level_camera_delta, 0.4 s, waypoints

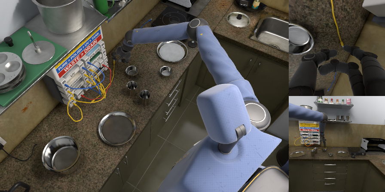R -178 1398 1262, -29 90 34, -86 -40 32, 0, tips 0 -10 169, 15 28 178, -15 -25 119. Base. Camera 1502, 0 83 55, 100 0 0

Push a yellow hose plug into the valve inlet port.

R464552536501500501500t500500499i500501500m500500500 B501500500
